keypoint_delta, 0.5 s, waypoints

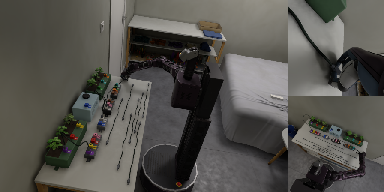R -60 1076 1806, 12 97 23, -88 0 47, 5, tips 15 26 90, 15 49 91, 6 38 53, -9 35 48, -18 35 43. Base. Camera 1075, 7 57 82, 99 -12 0

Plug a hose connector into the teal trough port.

R500501500495500502504500498t500505499i501496498m500499502r500501501l500500500 B500500500
